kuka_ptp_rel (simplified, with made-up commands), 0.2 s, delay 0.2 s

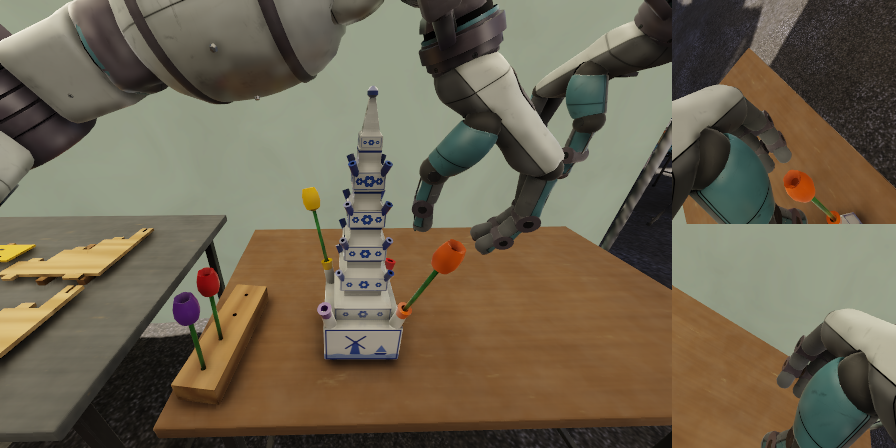R joints 143 57 -74 109 83 -88 43, 727 -233 1143, 1 0 -100, 98 17 1, 49, tips 21 23 153, 29 93 154, 6 93 154. L joints 146 29 -77 114 108 -78 -3, 558 -75 1098, 15 22 -96, -2 97 22, 52, tips 21 -22 153, 30 -94 154, 5 -95 155. Torso joints 268. Head 10 28. Camera 271 16 1244, 87 15 -47, 17 -98 0

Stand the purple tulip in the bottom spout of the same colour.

R: PTP_REL {A1 0.02, A2 0.05, A3 0.03, A4 -0.04, A5 0.04, A6 0.01, A7 -0.07}
R: GRIP(49.6)
L: PTP_REL {A1 -0.21, A2 5.53, A3 0.95, A4 3.35, A5 1.82, A6 0.09, A7 0.27}
L: GRIP(52.3)
